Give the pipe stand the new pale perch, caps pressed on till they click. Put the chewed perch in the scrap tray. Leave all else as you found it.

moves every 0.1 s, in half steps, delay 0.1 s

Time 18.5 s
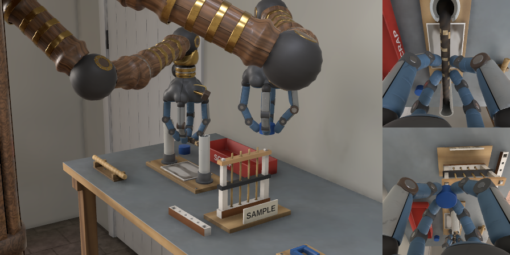C516 R548614641500600500403500523032t500476678i525500678m500527678r474500678e543553537 L496640705500600500477500403025t500521680i524499680m501476680r478500680e441577617

L496488502i494502496m499507496
L496466502m499506497
L498444500r504498498e520476497
L498428500m498504498
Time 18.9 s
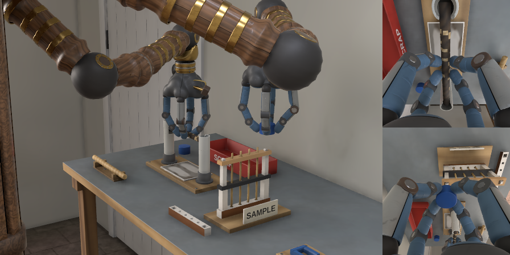C516 R548614641500600500403500523032t500476678i525500678m500527678r474500678e543553537 L496633706500600500477500403024t500521679i523499678m501477678r479501679e443575616

L506436502
L516464511
L533496523
L553524534
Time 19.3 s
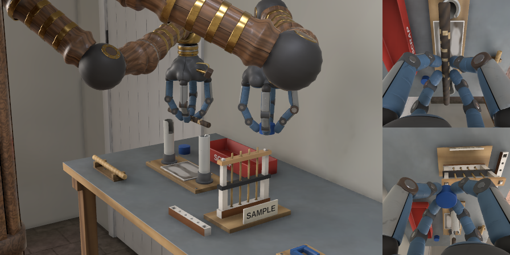C516 R548614641500600500403500523032t500476678i525500678m500527678r474500678e543553537 L501625708500600500477500403024t500521679i523499678m501477678r479501679e448570619

L567544540i496503498r503497498
L574550545e534474567
L576550545
L576550545
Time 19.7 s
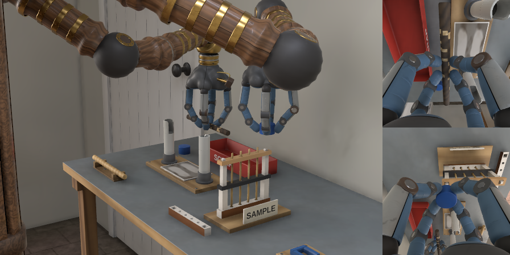C516 R548614641500600500403500523032t500476678i525500678m500527678r474500678e543553537 L517635718498600499477499403024t500521679i523499678m501477678r479501678e455565634

L575550543i495504498r504497498
L569548540502498496500
L559538536
L543528526
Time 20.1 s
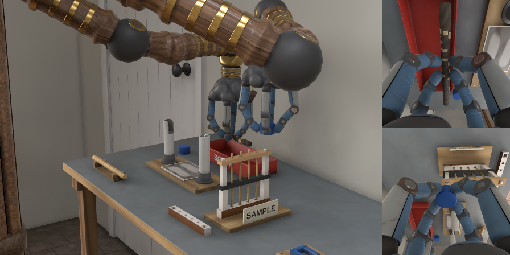C516 R548614641500600500403500523032t500476678i525500678m500527678r474500678e543553537 L533646727498600500478499403024t500521679i523499679m501477678r479501678e459559655

L527516515
hold
Rt499526485
hold
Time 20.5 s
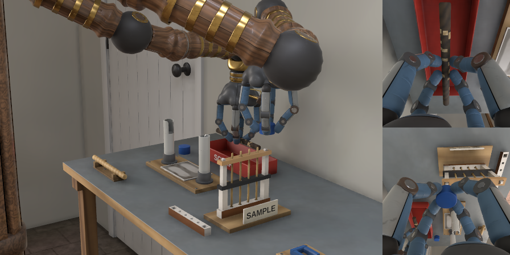C516 R548614641500600500403500523032t500476678i525500678m500527678r474500678e543553537 L537648729499600500478500403024t500521679i523499679m501477678r479501678e460557660

L496500500m497504498
hold
L496508500
L496524496500502500500
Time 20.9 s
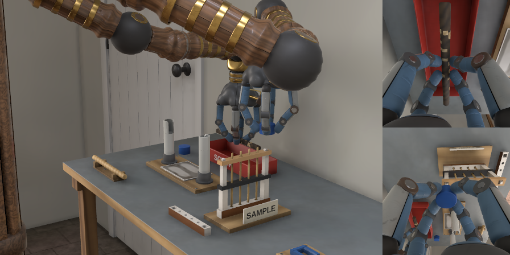C516 R548614641500600500403500523032t500475678i525500678m500527678r474500678e543553537 L537649729500600500478500403024t500521679i523499679m501477678r479501678e460557661

L496534496
L498536496
L498536498
L496536500
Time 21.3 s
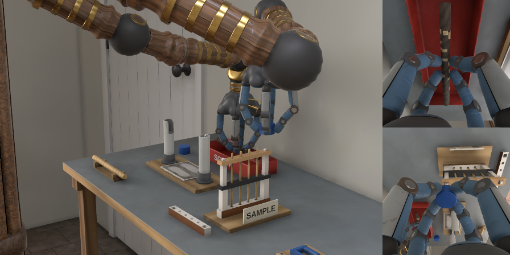C516 R548614641500600500403500523032t500475678i525500678m500527678r474500678e543553537 L537658728499600500477500403024t500521679i523499679m501477678r479501678e458559666

L496534500
L496530500
L494522498
L494510498
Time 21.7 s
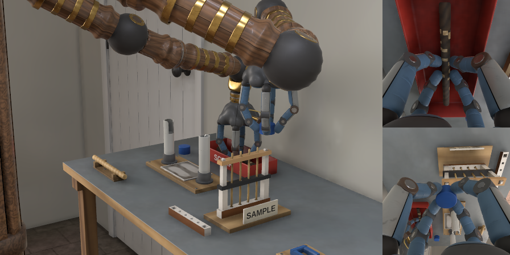C516 R548614641500600500403500523032t500475678i525500678m500527678r474500678e543553537 L537665728499600500477500403024t500521679i523499679m501477678r479501678e456559671

Rt499526485m499462476r539500474
Rt499526485
Rt499526485
Rt499526485
Rt499526485 Li496503499r503497499
Rt499526485 Lt500499499i499501499m499501499r501499499
Rt499526485 Lt500501500i501500500m500499500r499500500
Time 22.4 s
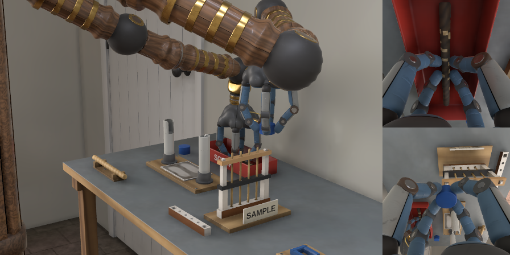C516 R548614641500600500403500523032t500475678i525500678m500527678r474500678e543553537 L537666728500600500477500403024t500521679i523499679m501477678r479501679e456559672

Rt499526485 Lt500501500m500499500r499500500
Rt499526485 Lt500502500i502501500m500498500r498500500
Rt499526485 Lt500503500i503501500m500497500r497499500
Rt499526485 Lt500506500i505501500m499495500r495499500
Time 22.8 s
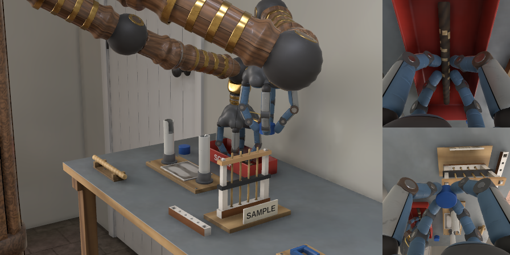C516 R548614641500600500403500523032t500475678i525500678m500527678r474500678e543553537 L537666728500600500477500403028t500523679i525499679m501475678r477501678e456559672

Rt499526485 Lt500507500i506501500r495499500
Rt499526485 Lt500506500i504501500m499499500
Rt499526485
Rt499526485 L494494498i499500500
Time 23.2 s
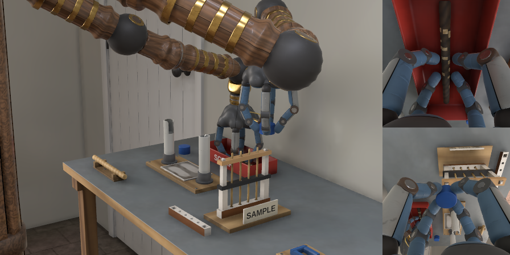C516 R548614641500600500403500523032t500475678i525500678m500527678r474500678e543553537 L537666728500600500477500403038t500530678i530500678m500472678r472500678e456559672

Rt499526485 L494476498t500498499i497500499m500502499r503500499
Rt499526485 L494454498t500496499i495500498m500504498r505500498e513486478
Rt499526485 L496426498t500500501i500500501m500499501r499500501e519480465
Rt499526485 L496404498t500501500i499500500m500501500r501500500e519478461
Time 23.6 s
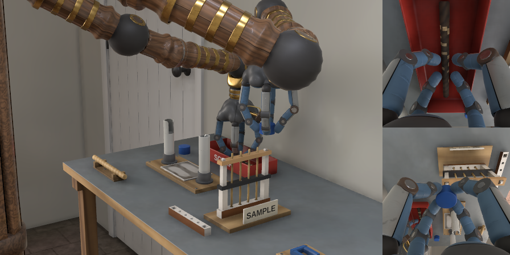C516 R548614641500600500403500523032t500475678i525500678m500527678r474500678e543553537 L537657728500600500477500403034t500528678i527500678m500474677r475500678e459558663

Rt499526485 L488396498t500499499i497500499m500503499r502500499e517478461
Rt499526485 L478396497t500499501i501500501m500499501r498500501e515478461
Rt499526485 L456404494t500500501i502500501r497500501e508490450
Rt499526485 L434418490e500504442
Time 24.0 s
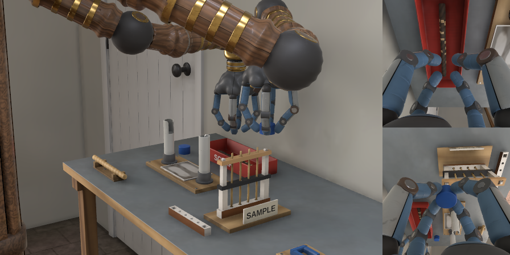C516 R548614641500600500403500523032t500475678i525500678m500527678r474500678e543553537 L530632727501600500477501403035t500528679i528500679m500473679r473500679e461556649

Rt499526485 L414444485e488520442
Rt499526485 L401466482m500499500e480530445
Rt499526485 L393484482e474536451
Rt499526485 L391494482
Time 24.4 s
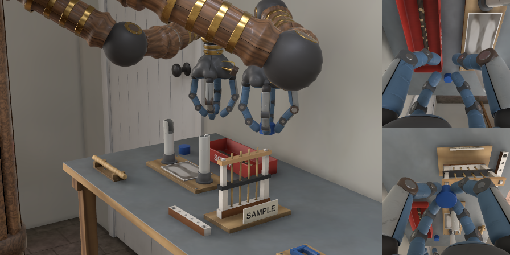C516 R548614641500600500403500523032t500475678i525500678m500527678r474500678e543553537 L509626723501600501477501403037t500528679i528500679m500472679r472500679e456563634

Rt499526484 L391498482
Rt499526484 L391498482
Rt499526484 L391498482e475522463
Rt499526484r539500473 L393498482e498488452
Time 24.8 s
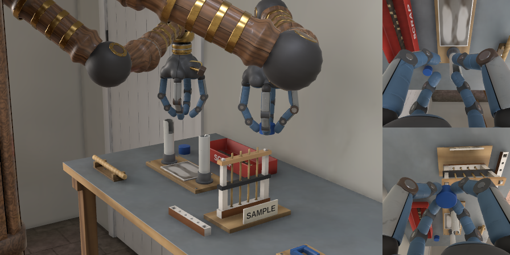C516 R548614641500600500403500523032t500475678i525500678m500527678r474500678e543553537 L488625720501600501477501403037t500528679i528500679m500472679r472500679e448572624

Rt499526484 L393496482e506472452
Rt499526484 L391498480e508468456
Rt499526484 L391498480e501480464
Rt499526484 L393500482e505480472
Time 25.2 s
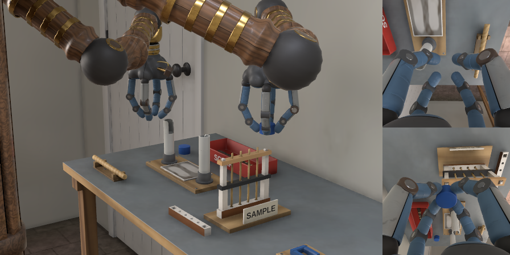C516 R548614641500600500403500523032t500475678i525500678m500527678r474500678e543553537 L465625715501600501477501403037t500528679i528500679m500472679r472500679e448567613

Rt499526484 L393512482e499490478
Rt498526484 L397526482
Rt498526484 L412552487
Rt498526484 L432574490
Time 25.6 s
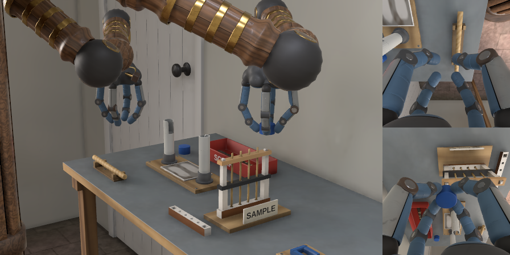C516 R548614641500600500403500523032t500475678i525500678m500527678r474500678e543553537 L443631712501600501477501403037t500528679i528500679m500472679r472500679e444569608

Rt498526484 L456588492
Rt498526484 L478590497
Rt498526484 L490574500
Rt498526485 L496550500
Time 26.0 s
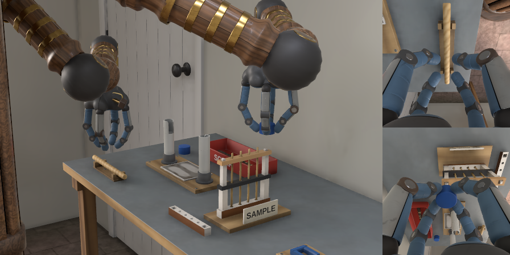C516 R548614641500600500403500523032t500475678i525500678m500527678r474500678e543553537 L438650711500600500477500403037t500528679i528500679m500472679r472500679e438576607

Rt498526485 L496524498
Rt498526484 L498506498500500498500
Rt498526484
Rt498526484m499463476
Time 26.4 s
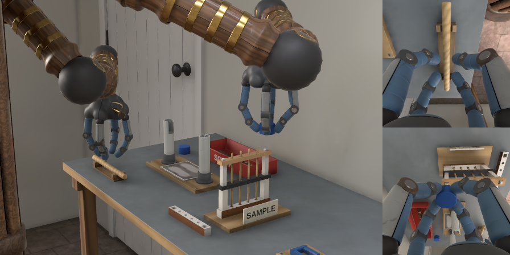C516 R548614641500600500403500523032t500475678i525500678m500527678r474500678e543553537 L437653710500600500477500403037t500528679i528500679m500472679r472500679e437577607

Rt498526484 L496500500t500502500i502500500m500497500r497500500
Rt498526485 L496512500t500504500i504500500m500495500r495500500
Rt498526485 L496526500500498500500t500504500i504500500m500496500
Rt498526484 L498532500
Rt498526484 L498534500
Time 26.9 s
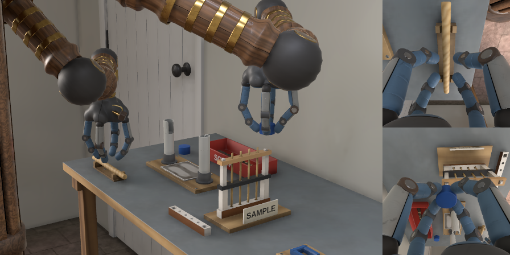C516 R548614641500600500403500523032t500476678i525500678m500527678r474500678e543553537 L437657710500600500478500403045t500532679i532500679m500468679r468500679e436578607

Rt498526485 L496532500
Rt498526485 L496526500
Rt498526485r540499473 L498514500
Rt498526485
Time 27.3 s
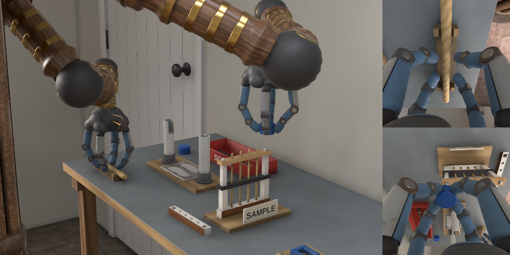C516 R548614641500600500403500523032t500476678i525500678m500527678r474500678e543553537 L437664710500600500478500403046t500533679i533500679m500467679r467500679e435579607

Rt498526485
Rt498526485
Rt498526485 Lt500498500i498500500m500502500r502500500
Rt498526485 Lt500495500i495500500m500505500r505500500
Rt498526485 Lm500505500
Rt498526485m499463477 Lt500495500i495500500m500505500r505500500
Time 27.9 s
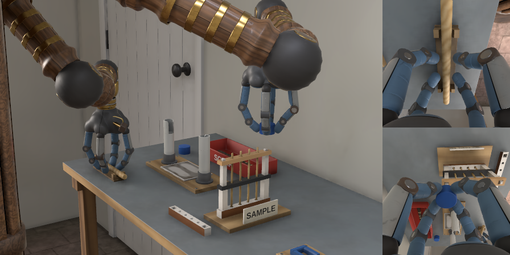C516 R548614641500600500403500523032t500475678i525500678m500527678r474500678e543553537 L437664710500600500478500403038t500529679i529500679m500471679r471500679e435579607

Rt498526485 Lt500495500i495500500m500505500r505500500
Rt498526485 Lt500495500i495500500m500505500r505500500
Rt498526485 Lt500495500i495500500m500506500r505500500
Rt498526485 Lt500495500i495500500m500506500r505500500
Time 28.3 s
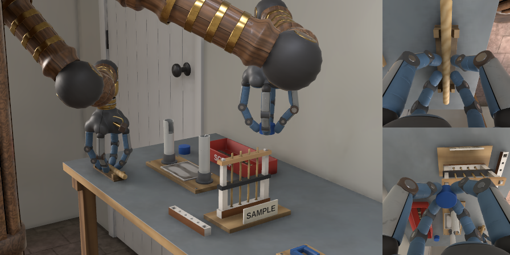C516 R548614641500600500403500523032t500475678i525500678m500527678r474500678e543553537 L437664710500600500478500403027t500523679i524500679m500476679r476500679e435579607

Rt498526485 Lt500499499i499500499m500502499r501500499
Rt498526485 Lt500497498i495501497m499505497r505500497
Rt498526485 L496498500i494501496m499506496
Rt498526485 L496482500i495501497m499505497
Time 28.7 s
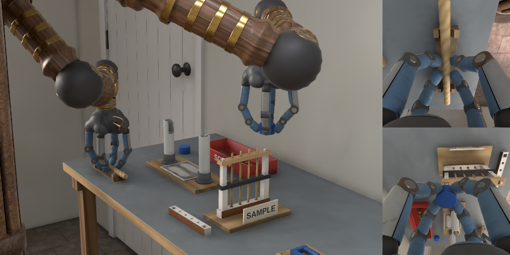C516 R548614641500600500403500523032t500475678i525500678m500527678r474500678e543553537 L437664710500600500478500403024t500522679i522499678m501479679r478501678e435579607

Rt498526485 L500462500t500496498i496502498m499504498r504498498
Rt498526485 L510446498
Rt498526485 L524436497
Rt498526485 L550440496
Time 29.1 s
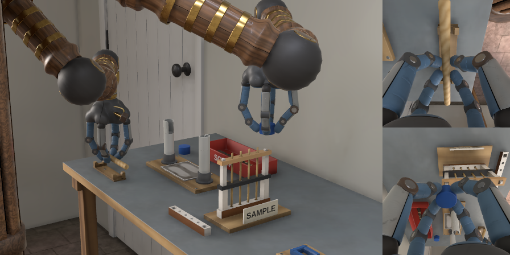C516 R548614641500600500403500523032t500475678i525500678m500527678r474500678e543553537 L440653710500600500478500403023t500522679i522499678m501479678r478501678e438576606

Rt498526485 L572448495
Rt498526485 L582452493e534460501
Rt498526485 L584452495e536458503
Rt498526485 L582452495i496504499m498503499e532460505
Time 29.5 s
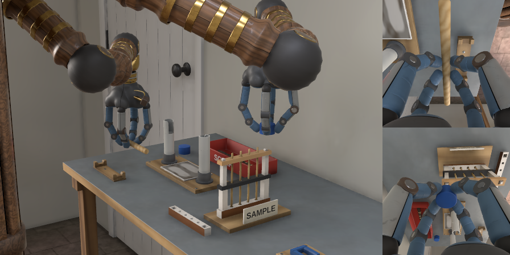C516 R548614641500600500403500523032t500475678i525500678m500527678r474500678e543553537 L458642709500600500478500403023t500522679i522499678m501479678r478501678e444567606

Rt498526485 L582452493
Rt498526485 L582452493
Rt498526485 L582452493
Rt498526485 L582452493
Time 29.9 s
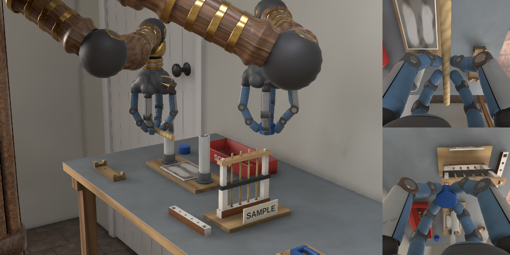C516 R548614641500600500403500523032t500475678i525500678m500527678r474500678e543553537 L477631707500600500478500403024t500522679i522499679m501479679r478501678e450559606

Rt498526485 L580452493
Rt498526485 L570460494m497504498r504497498
Rt498526485 L556472496
Rt498526485 L534494497e514484512
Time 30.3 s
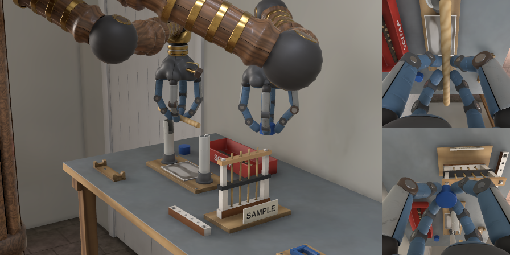C516 R548614641500600500403500523032t500475678i525500678m500527678r474500678e543553537 L494623706499600500478500403024t500522679i522499679m501479679r478500678e455552609

Rt498526484 L516514499e506496508
Rt498526484 L504514498
Rt498526484r540500472
Rt498526484
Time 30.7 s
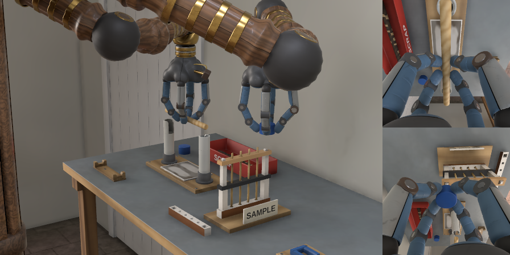C516 R548614641500600500403500523032t500475678i525500678m500527678r474500678e543553537 L496625706500600500478500403024t500522679i522499679m501479679r478500678e456552609

Rt498526485 L496500500
Rt498526485
Rt498526485
Rt498526484 L498502500
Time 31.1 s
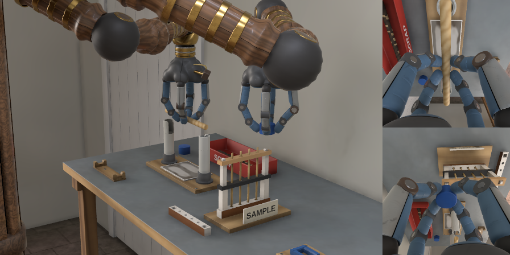C516 R548614641500600500403500523032t500476678i525500678m500527678r474500678e543553537 L496625706500600500478500403024t500522679i522499679m501479679r478500678e456552609

Rt498526484 L496512498500502500500
Rt498526484 L496520498
Rt498526484 L496522500
Rt498526484 L496520500
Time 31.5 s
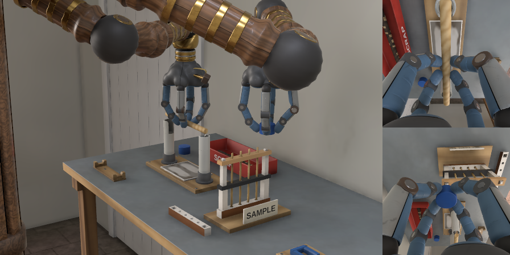C516 R548614641500600500403500523032t500476678i525500678m500527678r474500678e543553537 L496629706500600500477500403024t500522679i522499679m501479679r478500678e455554610

Rt498526485 L496522500
Rt498526485 L498524500
Rt498526484 L498528500
Rt498526484 L496530500
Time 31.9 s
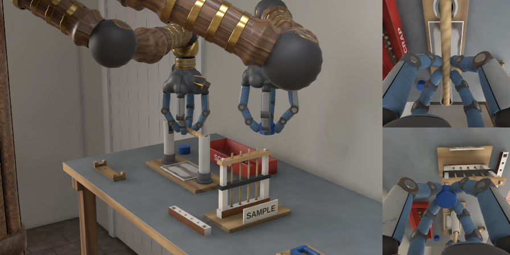C516 R548614641500600500403500523032t500476678i525500678m500527678r474500678e543553537 L496636706500600500477500403024t500522679i522499679m501479679r478500678e454557610

Rt498526484 L496530500
Rt498526485 L498524500e500504508
Rt498526485 L496512500
Rt498526484i462499472
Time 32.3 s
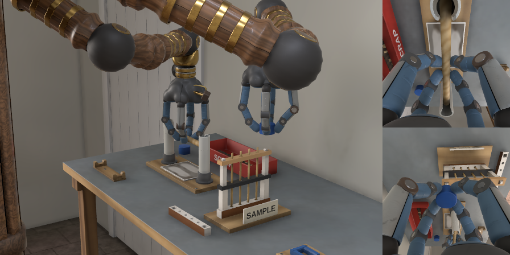C516 R548614641500600500403500523032t500476678i525500678m500527678r474500678e543553537 L496640706500600500477500403024t500522679i522499679m501479679r478500678e453558611

Rt498526484
Rt498526484
Rt498526485 Lt500498499i498502499m498502499r502499499
Rt498526485 Lt500499500i499500500m500501500r501500500
Rt498526485 Lt500501500i501500500m500499500r499500500
Rt498526485 Lt500502500i502500500m500498500r498500500
Rt498526485 Lt500503500i502501500m499497500r497500500
Rt498526485 Lt500503500i503501500m499497500r497500500
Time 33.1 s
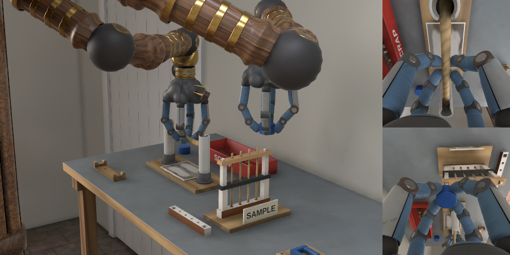C516 R548614641500600500403500523032t500476678i525500678m500527678r474500678e543553537 L496640706500600500477500403028t500524679i524499679m502476679r476501678e453559611

Rt498526485 Lt500508500i508501500m499492500r492499500
Rt498526485 Lt500512500i513501500m499487500r487499500
Rt498526485 Lt500510500
Rt498526485
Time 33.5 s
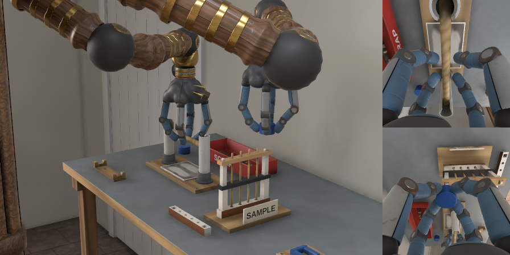C516 R548614641500600500403500523032t500476678i525500678m500527678r474500678e543553537 L496640706500600500477500403051t500536679i535500679m500465679r465500678e453559611

Rt498526485
Rt498526485
Rt498526485r541499472 L498490500
Rt498526485 L498470500
